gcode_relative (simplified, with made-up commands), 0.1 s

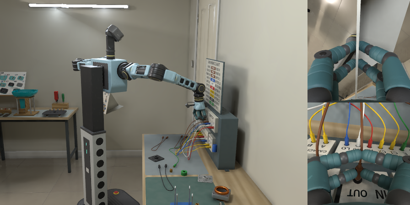R 375 -599 224, 8 -4 -100, 47 88 0, 0, tips 19 -2 108, 19 11 107, -19 10 109, -19 -10 109. L 246 519 360, -25 0 -97, 97 0 -25, 0, tips 19 4 129, 19 -9 129, -19 -9 130, -19 3 129. Base. Camera -916 -1800 713, 59 78 -21, 80 -60 1

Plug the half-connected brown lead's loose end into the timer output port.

T1 G91 G1 X0.0 Y0.0 Z0.0 A0.0 B0.0 C0.0 S0.3
T1 M100 (ring) 0.0 1.1 -0.5
